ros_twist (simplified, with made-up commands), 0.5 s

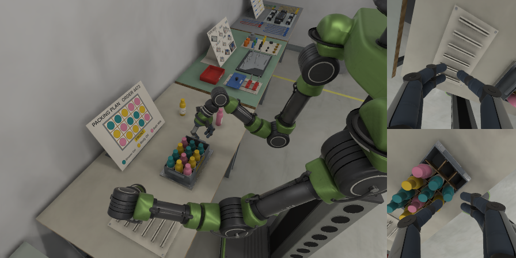R 465 -187 185, -2 -3 -100, -83 -56 3, 33, tips 0 -26 146, 12 25 147, -12 24 147. L 639 244 170, 0 -1 -100, 6 -100 1, 19, tips 0 19 145, 12 -17 147, -12 -18 147. Base. Camera 411 588 1018, 9 -70 -71, -98 -17 4

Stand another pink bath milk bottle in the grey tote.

right_twist: {linear: {x: -0.054, y: -0.228, z: -0.022}, angular: {x: 0.01, y: -0.01, z: 0.00}}
right_gripper: {position: 0.033}
right_thumb: {thumb_x: 0.000, thumb_y: 0.000, thumb_z: 0.000}
right_index: {index_x: 0.000, index_y: 0.000, index_z: 0.000}
right_middle: {middle_x: 0.000, middle_y: 0.000, middle_z: 0.000}
left_twist: {linear: {x: 0.000, y: -0.001, z: 0.000}, angular: {x: 0.00, y: 0.00, z: 0.00}}
left_gripper: {position: 0.019}
left_thumb: {thumb_x: 0.000, thumb_y: 0.000, thumb_z: 0.000}
left_index: {index_x: 0.000, index_y: 0.000, index_z: 0.000}
left_middle: {middle_x: 0.000, middle_y: 0.000, middle_z: 0.000}
cmd_vel: {linear: {x: 0.000, y: 0.000}, angular: {z: 0.000}}
